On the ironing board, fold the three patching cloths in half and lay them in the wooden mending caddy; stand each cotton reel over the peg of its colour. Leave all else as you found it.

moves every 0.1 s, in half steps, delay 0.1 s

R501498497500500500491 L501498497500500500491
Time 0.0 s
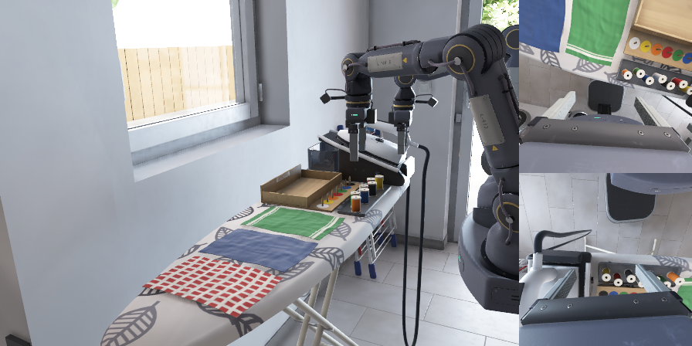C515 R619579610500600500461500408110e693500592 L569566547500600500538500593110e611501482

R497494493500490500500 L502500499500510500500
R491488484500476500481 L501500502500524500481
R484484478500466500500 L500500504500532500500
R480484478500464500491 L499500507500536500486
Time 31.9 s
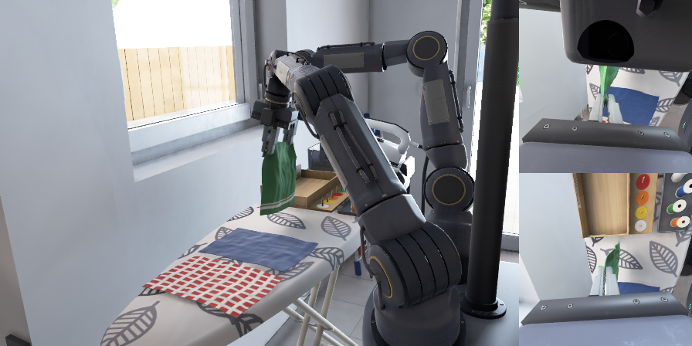C515 R524562574479597513583525450003e608502535 L508562548478597513583525451008e534516464

R525532483498500496500 L525532481
R535536479498500494500 L534536477498500494500
R540536477497500493500 L539538475497500493500
R541540474494500492500 L540540472494500492500
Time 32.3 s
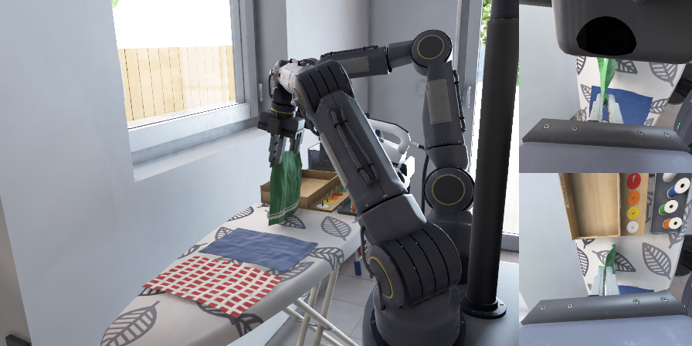C515 R529568571482598511584521450003e611502535 L513568544482598511584522450008e533514460

R545544473494500492500 L542544471494500490500
R546548470494500492500 L546546470494500490500
R546548470496500491500 L546548470496500491500
R546548470496500491500 L548548469496500491500
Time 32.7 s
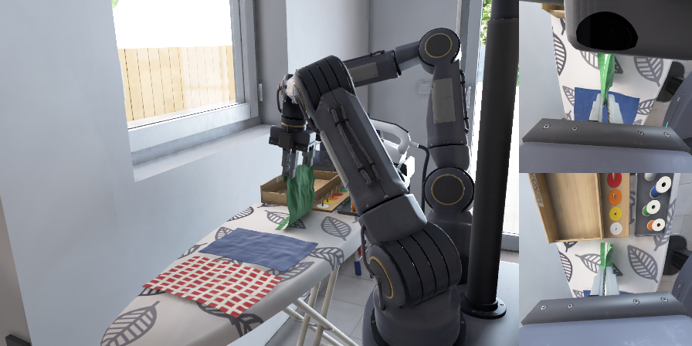C515 R538578566488599507585514449003e615501533 L522578539488599507585514449008e533512457

R548548469494500492500 L548550469496500491500
R547548472494500492500 L546550470494500492500
R543548473494500492500 L543548473494500492500
R537540476496500491500 L536540476494500492500
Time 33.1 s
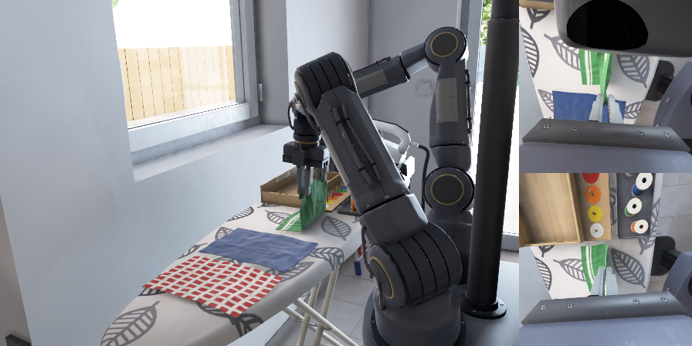C515 R547588560494600504586507449003e618500531 L531588534494600504586507449008e533511455

R532534478496500491500 L530534479494500492500
R525524483497500493500 L525526483497500493500
R519518488496500495500 L519520488498500494500
R510508494 L510508492
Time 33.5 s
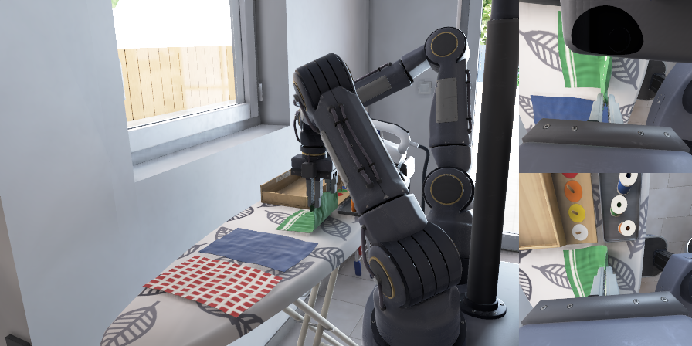C515 R553595557499600501586501449003e619500531 L537595530499600501586501449008e533511456

R505504496499500498500 L504502494
hold
hold
hold
